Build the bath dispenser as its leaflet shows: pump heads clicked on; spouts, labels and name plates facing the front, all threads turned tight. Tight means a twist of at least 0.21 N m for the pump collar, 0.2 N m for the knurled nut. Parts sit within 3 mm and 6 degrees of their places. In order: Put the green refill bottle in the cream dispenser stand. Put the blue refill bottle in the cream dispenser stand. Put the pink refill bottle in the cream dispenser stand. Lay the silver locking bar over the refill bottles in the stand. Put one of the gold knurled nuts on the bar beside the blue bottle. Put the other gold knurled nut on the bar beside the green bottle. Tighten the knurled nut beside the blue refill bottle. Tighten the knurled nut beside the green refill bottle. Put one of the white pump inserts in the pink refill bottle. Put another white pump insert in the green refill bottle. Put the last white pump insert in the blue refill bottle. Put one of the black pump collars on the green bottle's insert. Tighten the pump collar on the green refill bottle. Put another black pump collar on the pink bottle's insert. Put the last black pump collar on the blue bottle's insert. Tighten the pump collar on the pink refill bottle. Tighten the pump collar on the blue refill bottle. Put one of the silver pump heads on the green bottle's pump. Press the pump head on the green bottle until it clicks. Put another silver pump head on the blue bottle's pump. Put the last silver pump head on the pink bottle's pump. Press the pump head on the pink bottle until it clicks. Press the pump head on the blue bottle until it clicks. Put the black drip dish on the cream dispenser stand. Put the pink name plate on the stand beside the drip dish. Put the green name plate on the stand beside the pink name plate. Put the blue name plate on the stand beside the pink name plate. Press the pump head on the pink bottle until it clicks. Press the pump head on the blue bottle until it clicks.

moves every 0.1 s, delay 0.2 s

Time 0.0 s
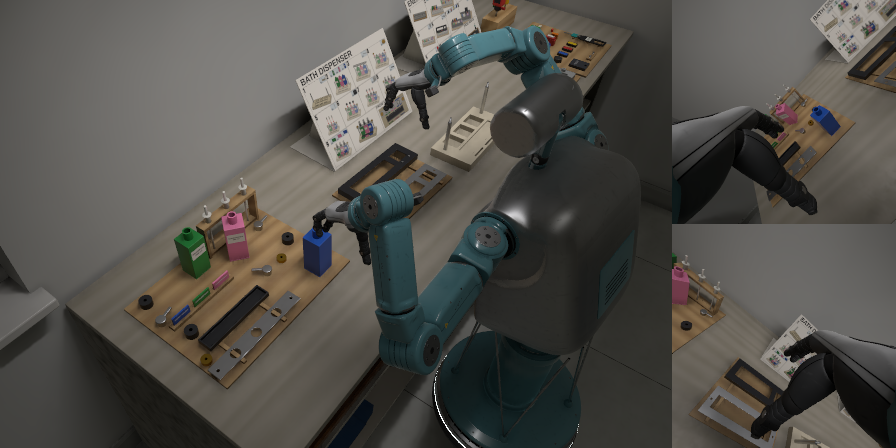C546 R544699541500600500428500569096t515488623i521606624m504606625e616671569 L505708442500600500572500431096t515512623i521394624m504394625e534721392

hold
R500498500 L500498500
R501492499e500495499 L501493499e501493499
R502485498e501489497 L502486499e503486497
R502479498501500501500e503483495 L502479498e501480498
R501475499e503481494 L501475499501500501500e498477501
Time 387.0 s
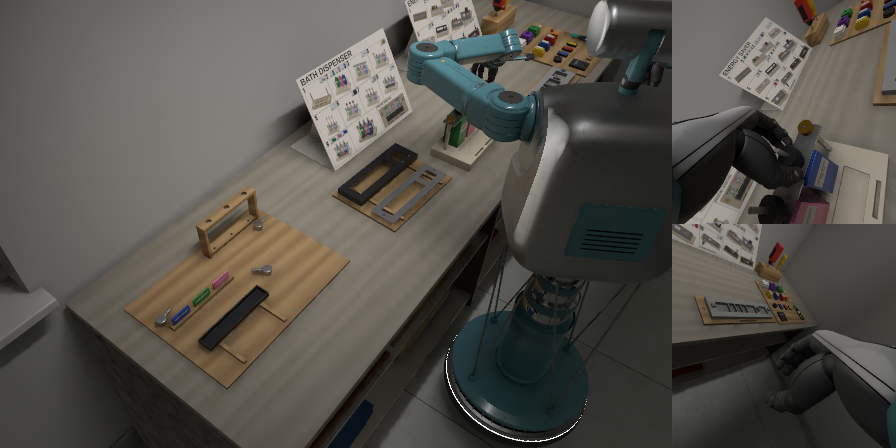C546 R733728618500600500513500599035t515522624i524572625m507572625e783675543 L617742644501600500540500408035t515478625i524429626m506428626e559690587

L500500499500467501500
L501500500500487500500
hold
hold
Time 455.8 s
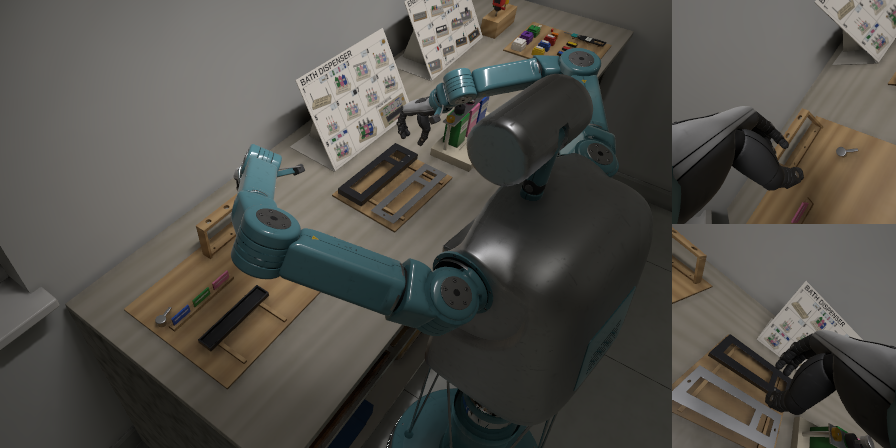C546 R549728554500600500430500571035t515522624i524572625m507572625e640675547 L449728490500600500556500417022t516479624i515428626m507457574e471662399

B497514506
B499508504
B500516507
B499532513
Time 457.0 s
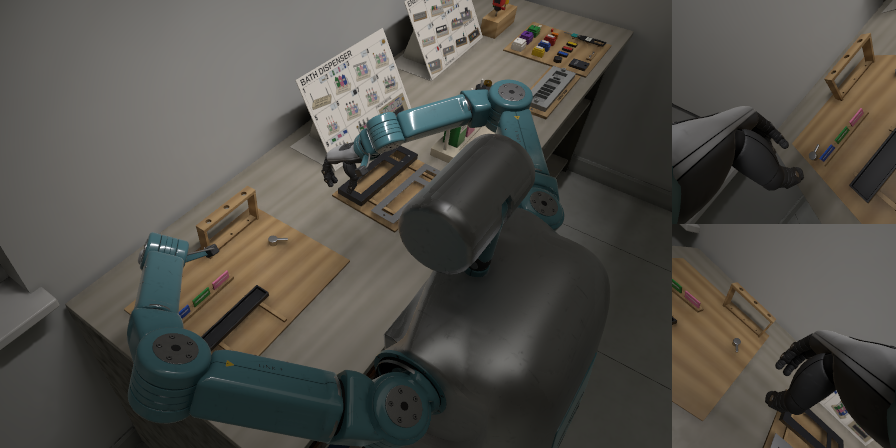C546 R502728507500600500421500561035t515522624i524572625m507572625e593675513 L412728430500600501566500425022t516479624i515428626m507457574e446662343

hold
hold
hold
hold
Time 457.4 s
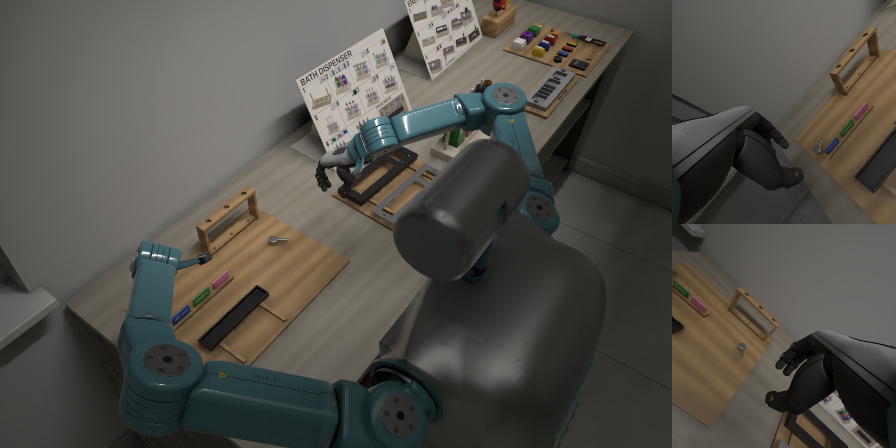C546 R500728506500600500421500561035t515522624i524572625m507572625e590675511 L411728428500600500567500426022t516479624i515428626m507457574e444663340

hold
hold
Lt499503501i500495501m499500504
Lt499513502i502484502m499497521
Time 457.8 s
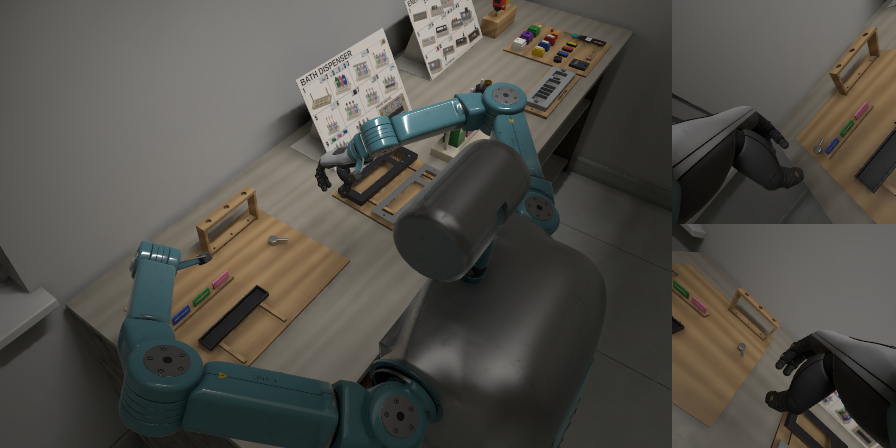C546 R500728505500600500420500561035t515522624i524572625m507572625e590675511 L410728427500600500567500426022t516479624i515428626m507457574e444662340

Lt500524501i505474500m498476542
Lt500528498i505475498m499445545
Lt501521497i507481497m500445530
Lm502458510
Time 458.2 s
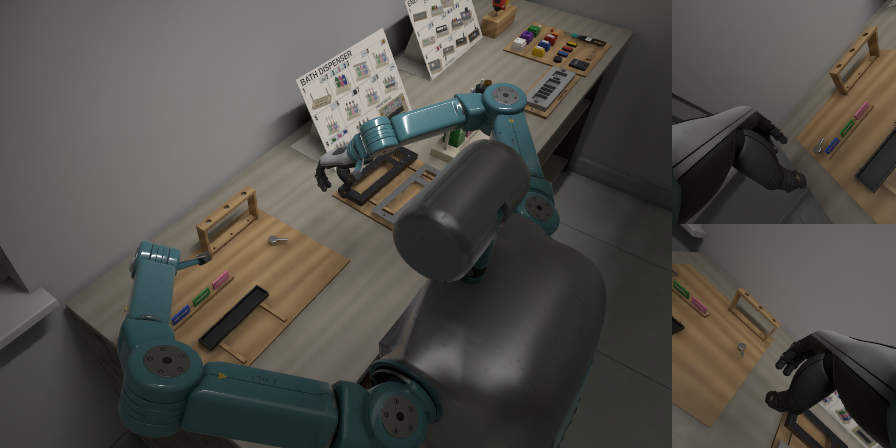C546 R500728505500600500420500561035t515522624i524572625m507572625e590675511 L410728427500600500567500426043t515491626i517413628m505454596e444662340

Lm502481500
hold
R498501500 L500501500t500498501i500503501m501503500
R490508501500502500500t501504500i499497500m500498500 L498505503t500492501i500508500m500510500
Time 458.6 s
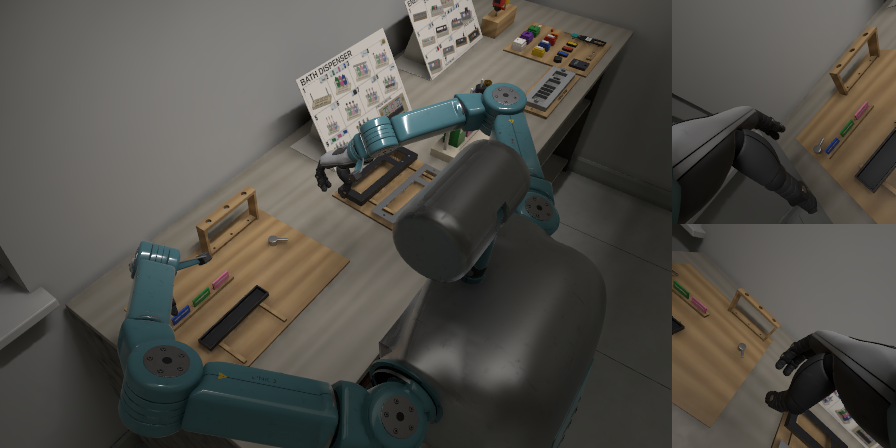C546 R500728505500600500420500561035t515522624i524572625m507572625e590675511 L410728427500600500567500426096t515511623i524396625m506396626e444662340

R479518502500505500500t500501500i500499500m500499500 L496510505500501500500t500489501i500511500m500512500
R468528503500507500500t501506499i500497499m500498499 L494513507t500487501i500510500m500511500
R461533504500508500500t500499500i500501500m500500501 L495514507500501500500i500510500m500512500
R459535504500509500500 L494515508500502500500i500512500m500512500
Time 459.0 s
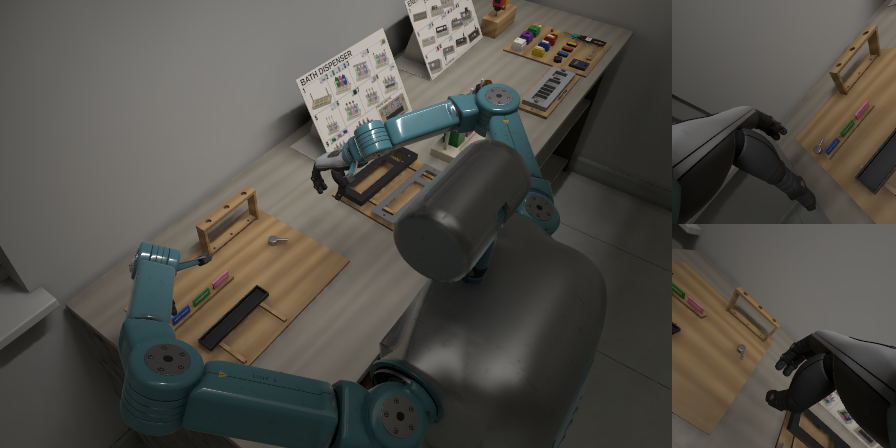C546 R495731506500600500423500563032t515524624i524570625m507571625e585676511 L409730428500600500567500425088t516507624i524404626m506403625e444664342

R458536503500509501500m500501501 L493517508t499497498i500511500m500512500
R458538503501509501500 L493519510500502500500t499493499i500511500m500512500
R460539504501509501500 L492520510500502500500t500490500i500512500m500512500
R461539504500509501500 L492521510500502500500t500489500i500505500m500505500
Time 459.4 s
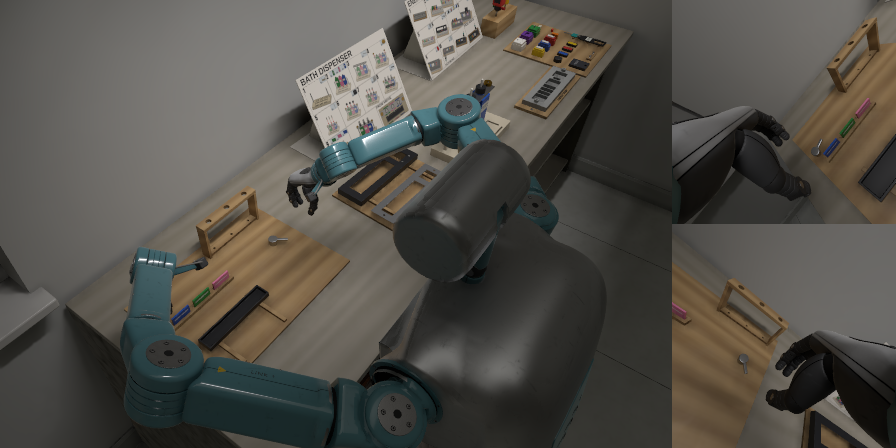C546 R478746507500600499431501573032t515523624i524571625m507571626e565682508 L407737432500600500565500424064t515496625i524418626m506417625e443668346

R465539503500509500500 L492522510500502501500t500489500i500505500m500504500
R475536502501507500500 L492522510501502501500t500490500m500502500e500514516
R486531501501505501500 L492521510501502500500t500499499i500504499m500504499
R494518501 L493521510500502500500t500499500i500501500m500501500
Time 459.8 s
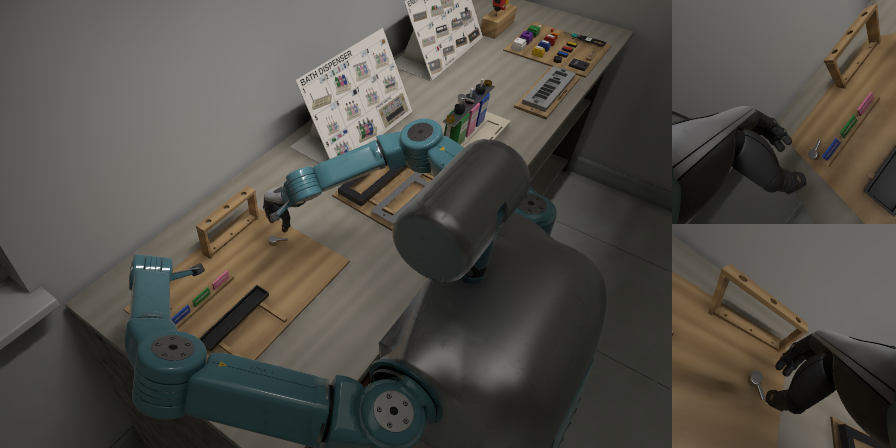C546 R462763509501600499441501581033t515523624i524571625m507571626e546693499 L404746436500600500563499422042t515484625i524427626m506427625e442675352

R499507501 L493522509500502500500t500499500i500501500
L493521509t500494500i500502500m500501500
R500500500 L493522508500502501500t500498500i501500500m500499500
L494521508t500498500i500499500
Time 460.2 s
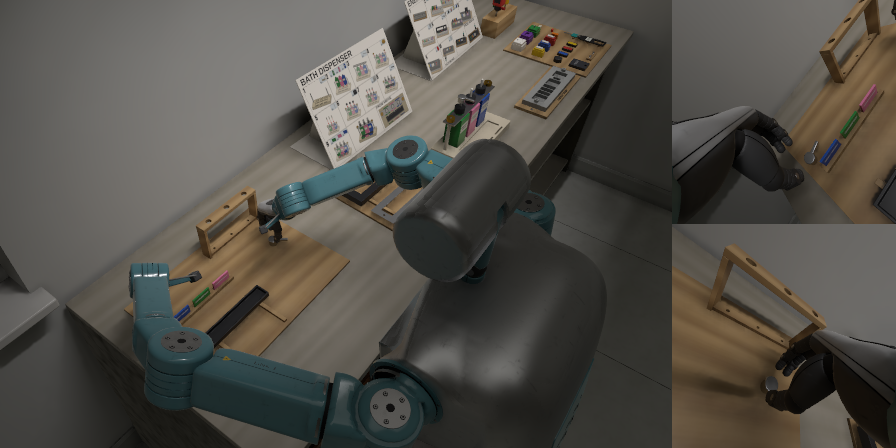C546 R458771510500600500445500584033t515523624i524571625m507571626e541698494 L400755440501600500560500420036t515481624i524429626m506430625e443682359

L495521507500502500500m500499500
L496518505
L497516503
L498514503500501501500
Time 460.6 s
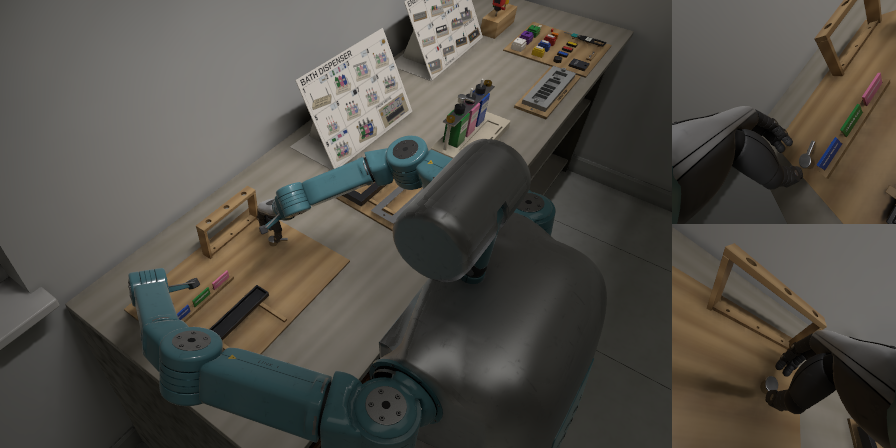C546 R458771510500600500445500584033t515523624i524571625m507571626e541698494 L398764444500600500558500419033t515478624i524429625m506429625e445691365

L499513502
L499508501
hold
hold
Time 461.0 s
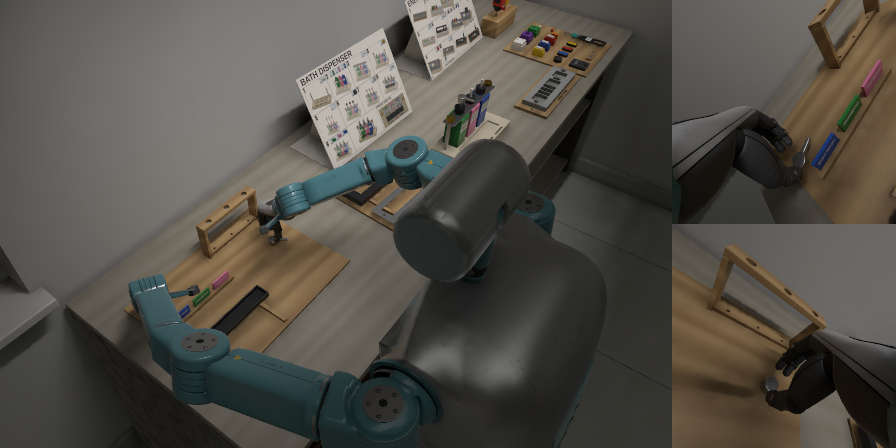C546 R458771510500600500445500584033t515523624i524571625m507571626e541698494 L397770445500600500557500418033t515477624i524429625m506429625e447697368

hold
hold
L500500500
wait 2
R501507501500501500500 L501506500
R501514501500502500500 L501513501501501500500
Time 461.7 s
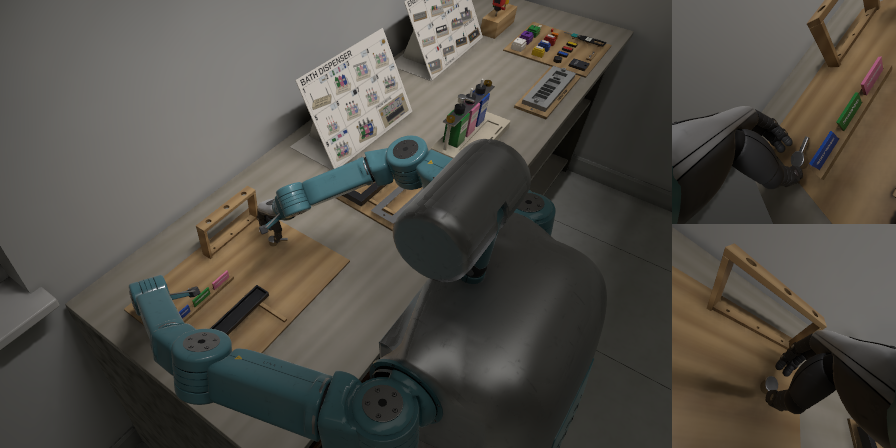C546 R458771510500600500445500584033t515523624i524571625m507571626e541698494 L397771445500600500557500418033t515477624i524429625m506429625e447698368

R500517500 L501517501
R500514500 L500515500
R500509500 L500509500
hold
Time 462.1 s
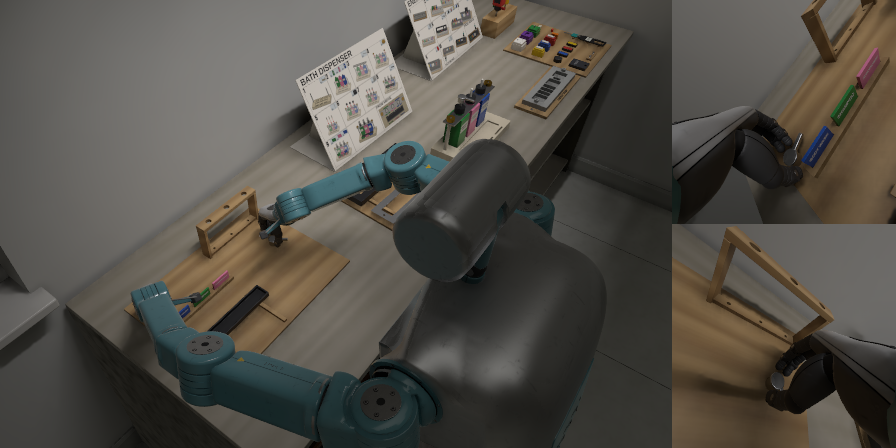C546 R459776510500600500446500584033t515523624i524571625m507571626e541701493 L397776445500600501556500417033t515477624i524429625m506429625e448701369

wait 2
Rt500505501i500494500m500494500 Lt500494500i500506500m500505500
Rt500510501i500489500m500488500 Lt500488500i500512500m500511500
Rt500502500i500499500m500498500 Lt500496500i500502500m500501500
Rt501508498i500496499m500496498 Lt500492498i500504499m500504499
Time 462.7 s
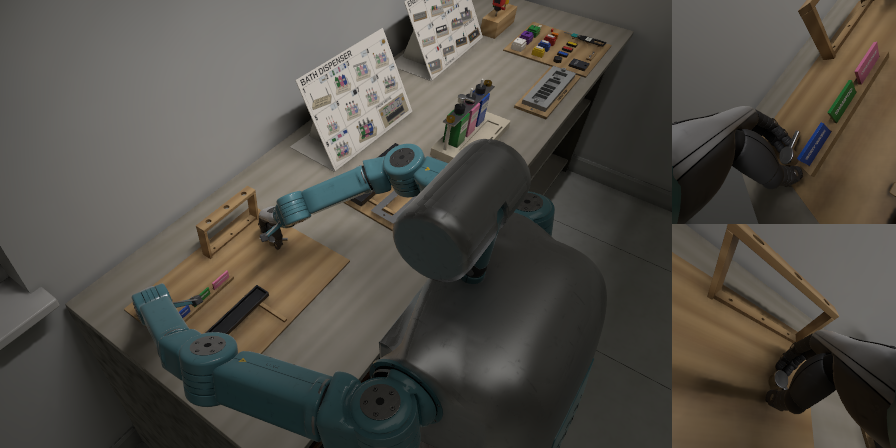C546 R459778510500600500446500584032t515524624i524570626m507570626e540702492 L397778445500600501556501417032t515476624i524430626m506430625e449703370

Rt501512496i499494498m499494497 Lt500501500i500502500m500504500
Rt501514497i499491498m499492498 Lt500498500i500503500m500503500
Lt501494499i499505499m500503499
Lt501487496i499505498m500503498
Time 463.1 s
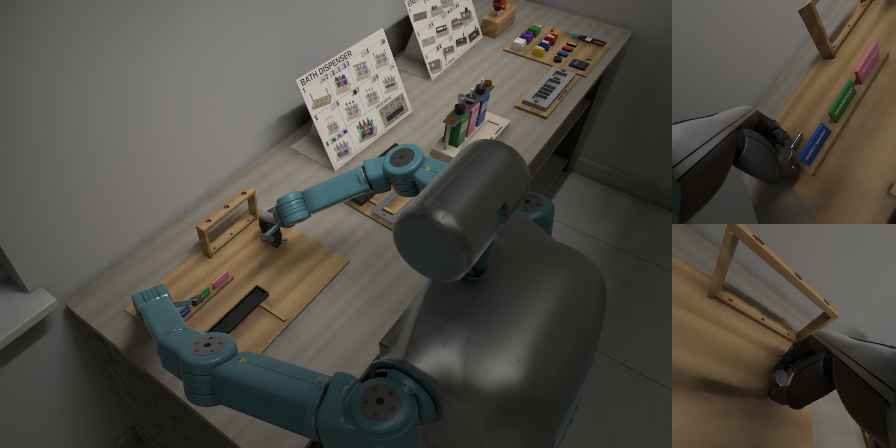C546 R459778510500600500446500584017t516532623i524563625m506563624e540702492 L397778445500600501556501417018t515469624i524436625m507436625e449703370

R501493500500499500500 L500493500500501499500
R502480499500498500500 L501481499500503499500t501488497i499506499m500504499e493484493
R507465498500496500500 L505468497500508500500t501490497m499505498
R515456497500493500500 L511460495500513500500i499507498
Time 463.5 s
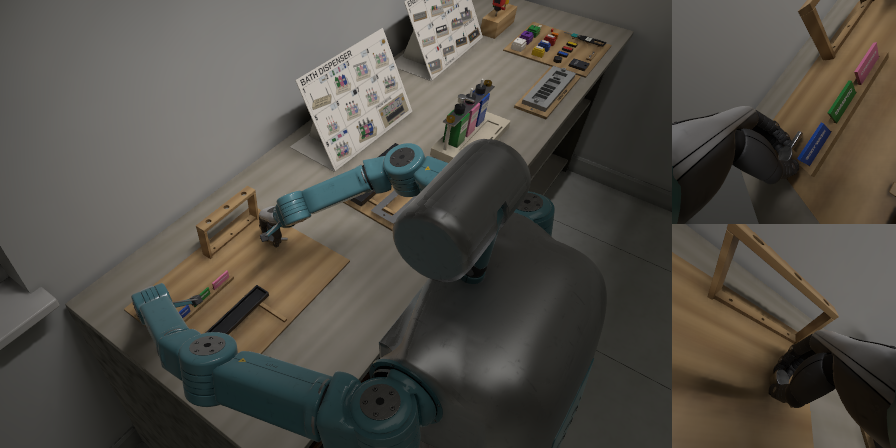C546 R459777510500600500446500584014t515533624i524562625m506562625e541701493 L397777445500600500556500417014t515467624i524438625m507437625e449703370

R520451496500491500500 L516456492500517500500
R524451495499490499500 L519455491500519500500
R525451494499490499500 L519456490500519500500
R525451494500490499500e532470514 L520457490500518499500e495479480
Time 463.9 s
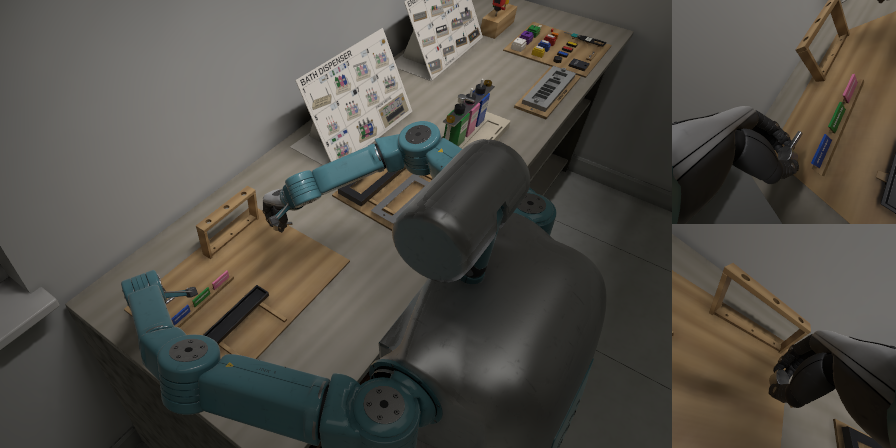C546 R464760509499600501439499579014t515533624i524562625m506562625e549691501 L401761443500600500541500409014t515467624i524438625m506438625e444692361

R526451494500490499500e532470511 L521457490499518499500
R527452494499490499500 L521456490499519499500
R524456495499491500500 L519460491500517500500
R520464496500492500500 L516467492500514500500
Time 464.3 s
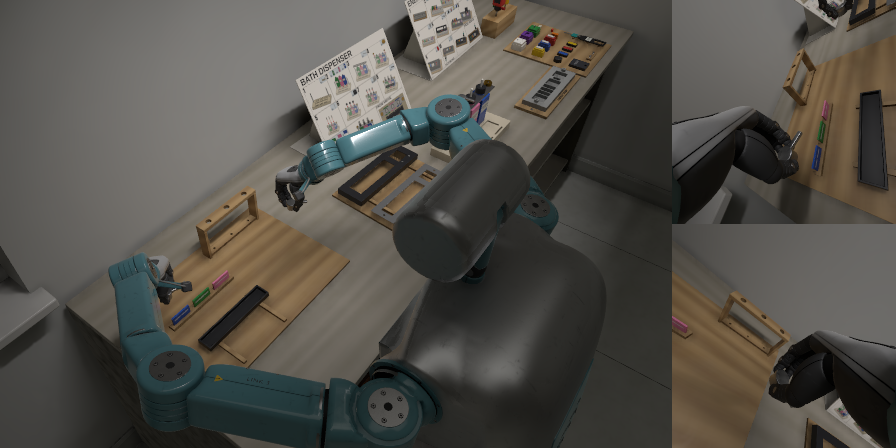C546 R475739506500600501428499569014t515533624i524562625m506562625e563678507 L410742439500600500515500401014t515467624i524438625m506438625e441683351

R513476497500494499500 L511478495500510499500
R506490499 L505490498
R501498500
hold
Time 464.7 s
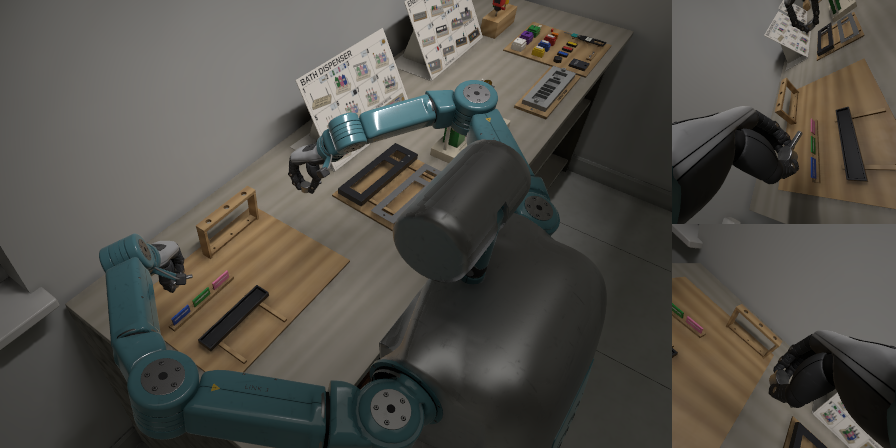C546 R483723504500600500420499560014t515533624i524562625m506562625e574672509 L417728435500600500494500400014t515467624i524438625m506438625e441679346

hold
B500497499
B501489496
B502477491
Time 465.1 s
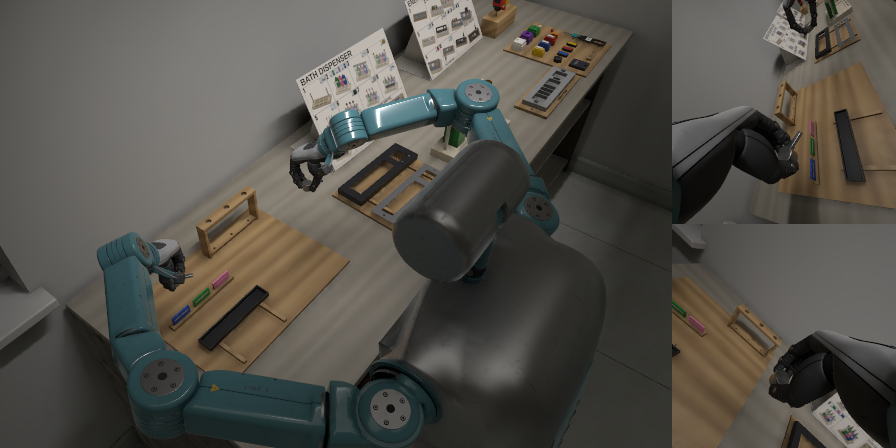C546 R484723504500600500420500560014t515533624i524562625m506562625e574672509 L417728435500600500493500400014t515467624i524438625m506438625e441678346

B503466486
B503456482
B504448479
B504442477
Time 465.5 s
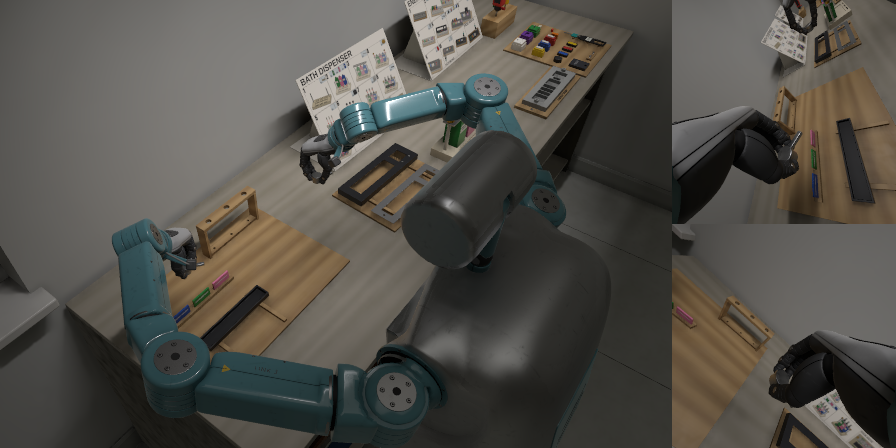C546 R491723513501600500421500562014t515533624i524562625m506562625e582672516 L423728446501600500491500400014t515467624i524438625m506438625e445679357

B504438476
B504437475
B504438474
B504440475
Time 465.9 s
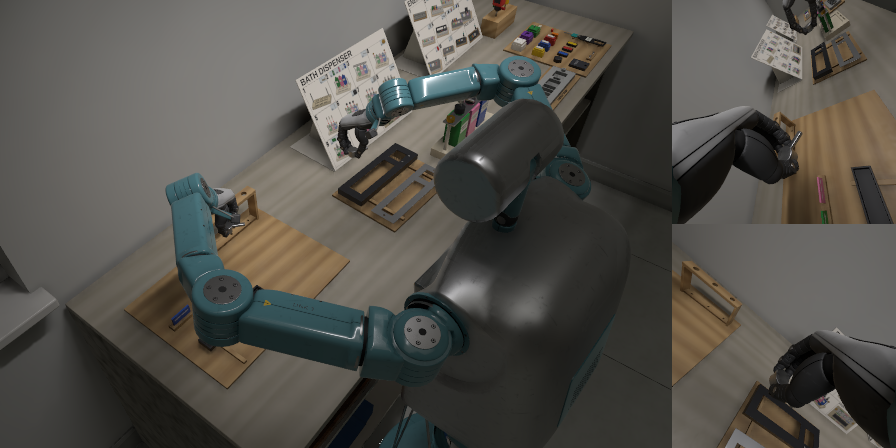C546 R515723539501600500426500567014t515533624i524562625m506562625e606672536 L442728477501600500484500401014t515467624i524438625m506438625e458679386

B504445478
B504452481
B503460484
B502470488
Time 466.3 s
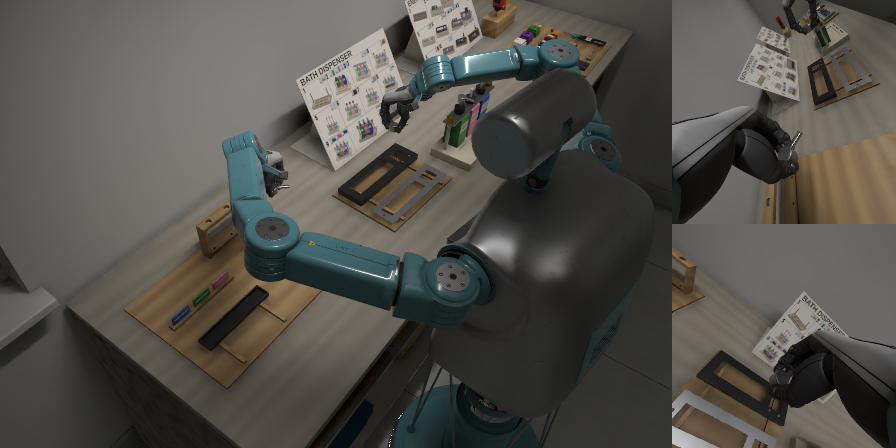C546 R543723565500600500431500573014t515533624i524562625m506562625e633672555 L465728509500600500476500403014t515467624i524438625m506438625e474678417

B502482492
B501493497
Rt500510497 B502494497
B505486494
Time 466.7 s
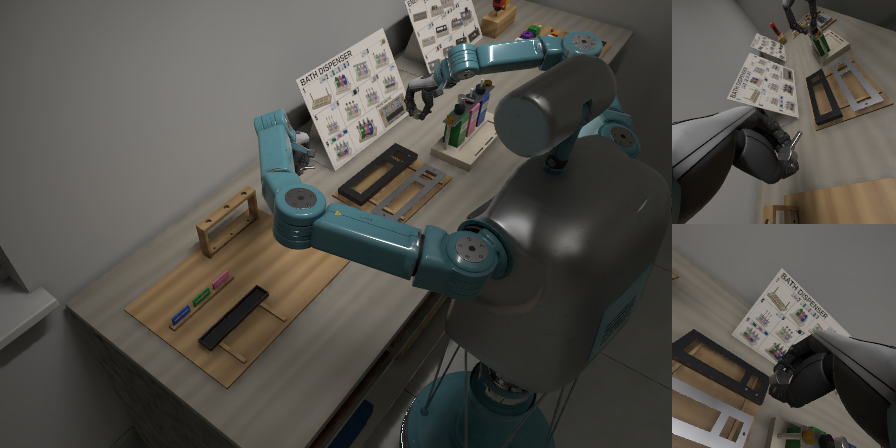C546 R558723578500600500434500575014t515533624i524562625m506562625e647672564 L478728525500600500473500404014t515467624i524438625m506438625e483678432

B509473489
B513462484
B516453481
B517447478
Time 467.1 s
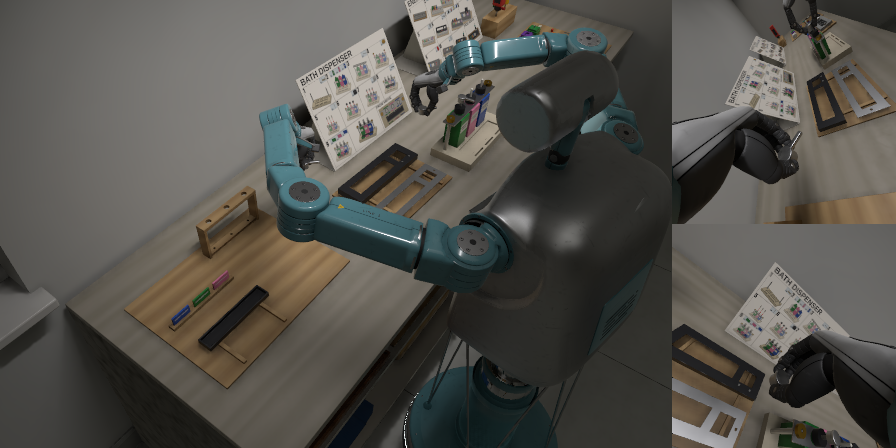C546 R563723584501600500435500576014t515533624i524562625m506562625e653672569 L482728532501600500471501404014t515467624i524438625m506438625e486679440

B518442476
B520440475
B520439475
B519441475
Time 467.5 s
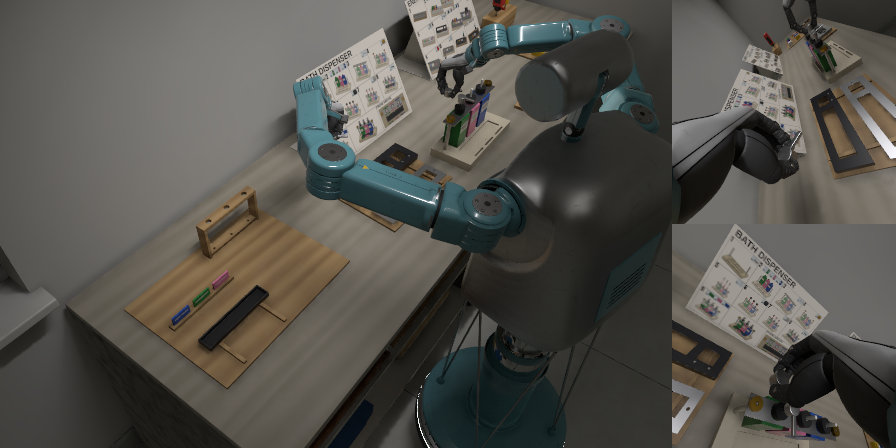C546 R586723608501600500441500581014t514533624i524562625m506562625e674672586 L502728561501600500464500407014t515467624i524438625m506438625e499679469

B518445477
B516450479
B514458482
B511467486
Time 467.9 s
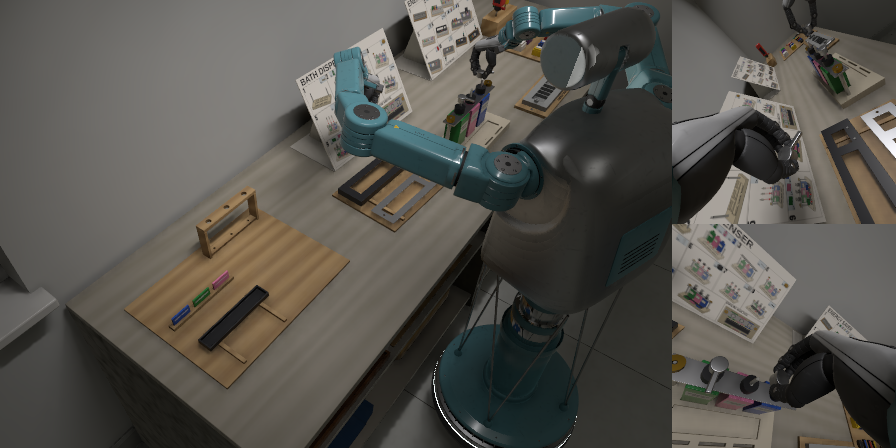C546 R614723633500600500447500585014t514533624i524562625m506562625e700672605 L526728593500600500457500410014t515467624i524438625m506438625e517678501

B508477491
B504488495
hold
hold
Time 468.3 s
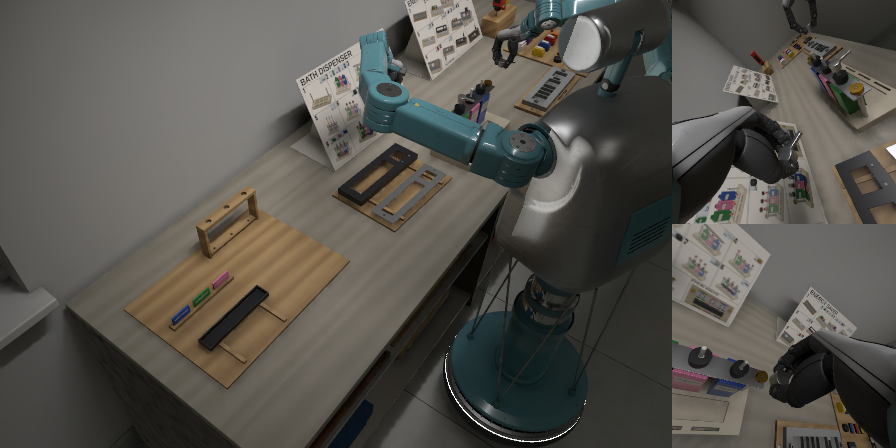C546 R631723647500600500451500587014t514533624i524562625m506562625e716672615 L542728611500600500453500411014t515467624i524438625m506438625e528678520

hold
hold
hold
hold
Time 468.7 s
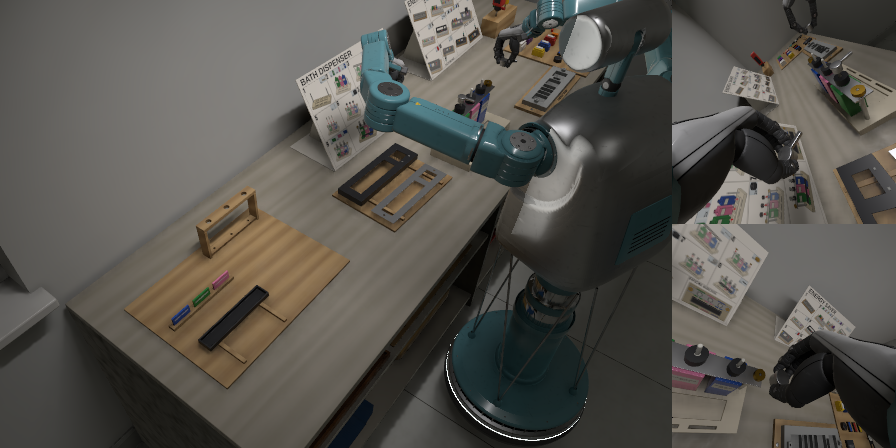C546 R631723647500600500451500587014t514533624i524562625m506562625e716672615 L542728611500600500453500412014t515467624i524438625m506438625e529678520

hold
L504488501500502500500
L512477504500504500500
L528474509501507499500
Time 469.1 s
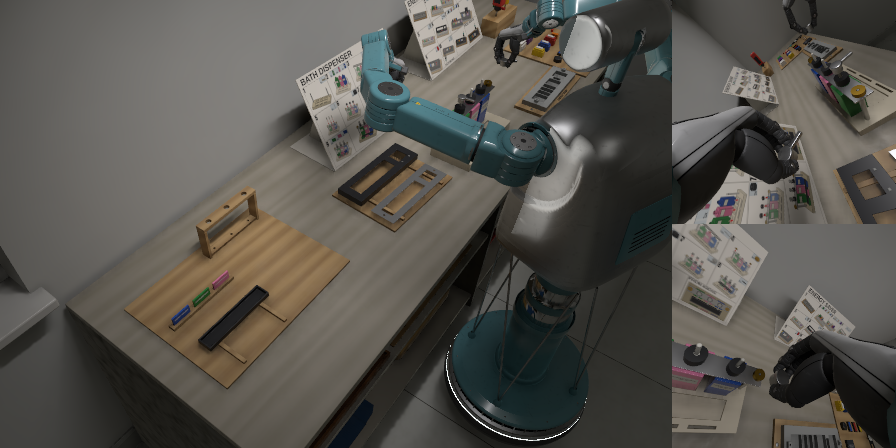C546 R632723647500600500451500587014t514533624i524562625m506562625e716672615 L542728612500600500453500412014t515467624i524438625m506438625e529679521

L542478513500510499500
L550482516500512499500e518491525
L552486517501513499500e520492525
Rt502510497m501494498 L553489516501513498500e522495526
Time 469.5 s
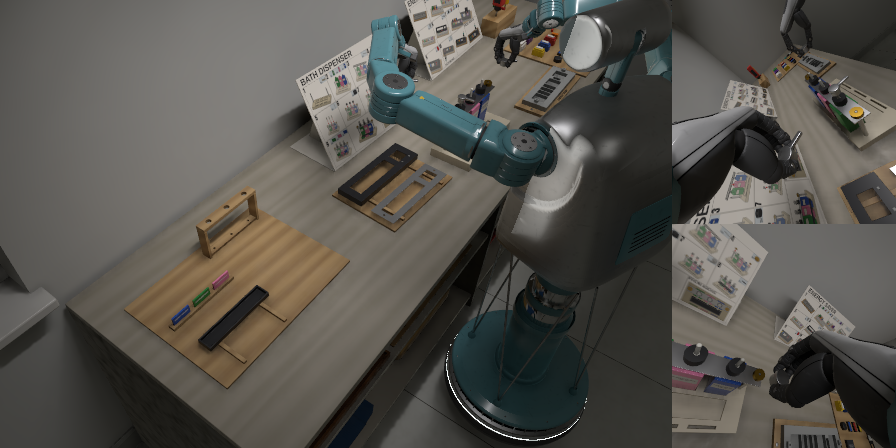C546 R632723647500600500451500587014t514533624i524562625m506562625e717672615 L553718615501600500445501417014t515467624i524438625m506438625e532675525

L553490516500513498500t500491497i499507498m501504499e526498528
L553493517500513498500e530500530
L554498517501512499500e531502528
L553504517501512499500e535505529
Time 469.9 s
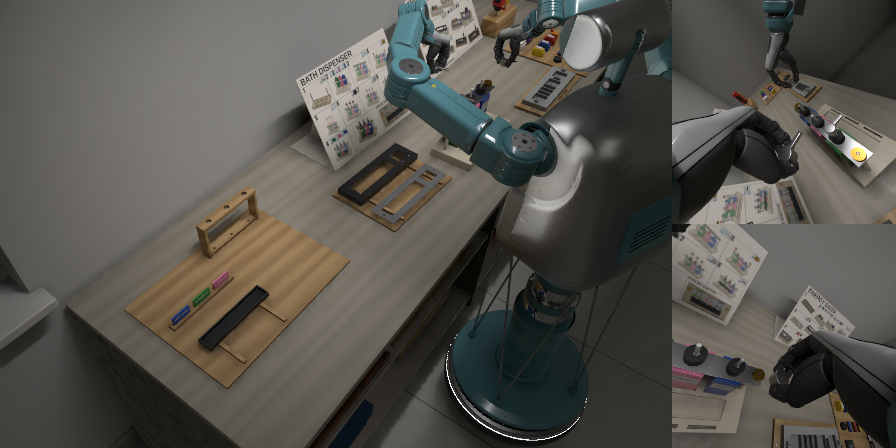C546 R632723647500600500451500587014t515533624i524562625m507562625e716672615 L576713622503600500430503429014t515467624i524438625m506438625e542673537

L550511515500512498500e537510528
L539526512500511498500e530518521
L526539508501509499500e520524515
L512541504501505500500t502490497e509523507
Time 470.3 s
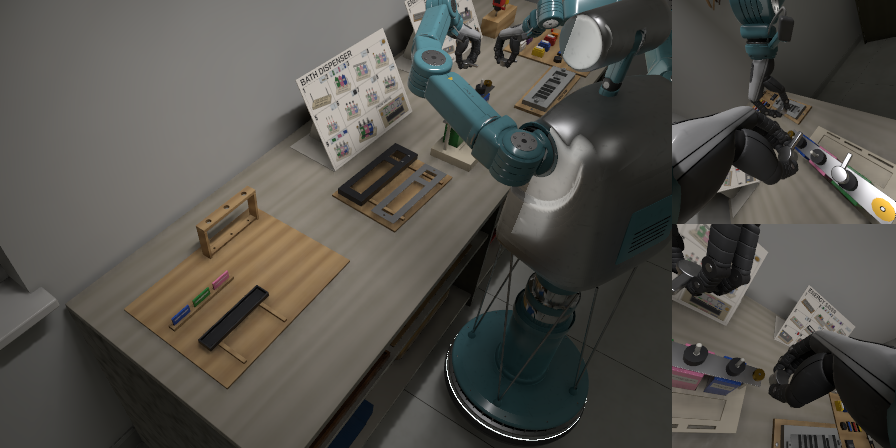C546 R632723647500600500451500587014t515533624i524562625m507562625e716672615 L599714628506600500418504443014t514467623i524439625m507437625e557675549

L503534501e502519504
L500521500e499511500
hold
L499501500
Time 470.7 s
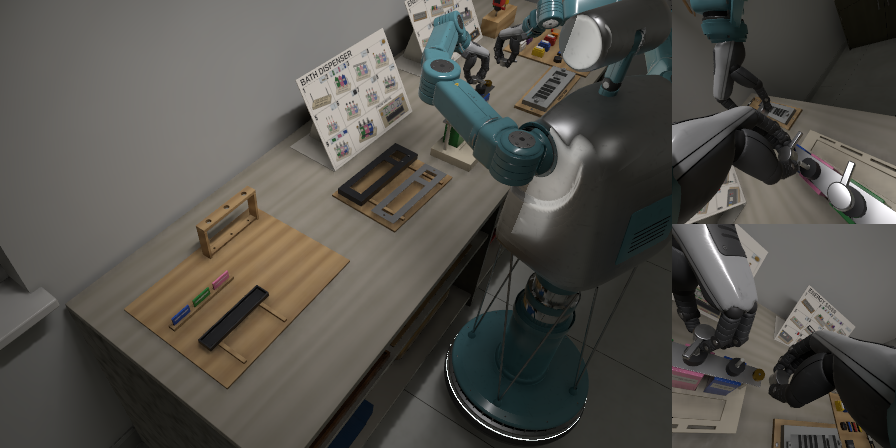C546 R632723647500600500451500587014t515533624i524562625m507562625e717672615 L606730630506600499413505450014t514467623i524439625m507437625e563684553

L499501500
hold
hold
Lt503490497
